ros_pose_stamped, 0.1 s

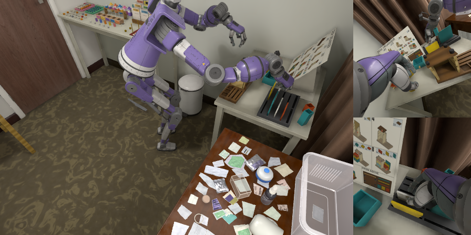R 697 -302 848, 12 42 -90, 83 -54 -14, 16, tips 15 31 124, 24 62 125, 6 63 125, -10 40 66. L 503 -5 953, 16 -8 -98, -85 50 -18, 26, tips 15 -26 124, 24 -67 125, 6 -67 125, -10 -40 66. Base. Camera 93 -1183 1590, 1 68 -74, 100 -5 -3
right_pose: {position: {x: 0.6967, y: -0.3022, z: 0.8478}, orientation: {x: -0.864, y: -0.451, z: -0.156, w: 0.162}}
right_gripper: {position: 0.0162}
right_thumb: {thumb_x: 0.0151, thumb_y: 0.0311, thumb_z: 0.1240}
right_index: {index_x: 0.0236, index_y: 0.0621, index_z: 0.1253}
right_middle: {middle_x: 0.0063, middle_y: 0.0626, middle_z: 0.1249}
right_ring: {ring_x: -0.0099, ring_y: 0.0402, ring_z: 0.0655}
left_pose: {position: {x: 0.5030, y: -0.0045, z: 0.9525}, orientation: {x: -0.497, y: 0.863, z: -0.074, w: 0.048}}
left_gripper: {position: 0.0256}
left_thumb: {thumb_x: 0.0149, thumb_y: -0.0263, thumb_z: 0.1239}
left_index: {index_x: 0.0235, index_y: -0.0670, index_z: 0.1251}
left_middle: {middle_x: 0.0063, middle_y: -0.0669, middle_z: 0.1252}
left_ring: {ring_x: -0.0101, ring_y: -0.0405, ring_z: 0.0663}
base: {forward: 0.0000, left: 0.0000, turn_left: 0.000}

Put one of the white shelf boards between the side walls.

right_pose: {position: {x: 0.6966, y: -0.3018, z: 0.8291}, orientation: {x: -0.864, y: -0.451, z: -0.156, w: 0.162}}
right_gripper: {position: 0.0121}
right_thumb: {thumb_x: 0.0151, thumb_y: 0.0336, thumb_z: 0.1240}
right_index: {index_x: 0.0236, index_y: 0.0586, index_z: 0.1253}
right_middle: {middle_x: 0.0063, middle_y: 0.0596, middle_z: 0.1249}
right_ring: {ring_x: -0.0099, ring_y: 0.0404, ring_z: 0.0649}
left_pose: {position: {x: 0.5030, y: -0.0044, z: 0.9525}, orientation: {x: -0.497, y: 0.863, z: -0.074, w: 0.048}}
left_thumb: {thumb_x: 0.0150, thumb_y: -0.0254, thumb_z: 0.1242}
left_index: {index_x: 0.0236, index_y: -0.0668, index_z: 0.1253}
left_middle: {middle_x: 0.0063, middle_y: -0.0671, middle_z: 0.1253}
left_ring: {ring_x: -0.0094, ring_y: -0.0405, ring_z: 0.0664}
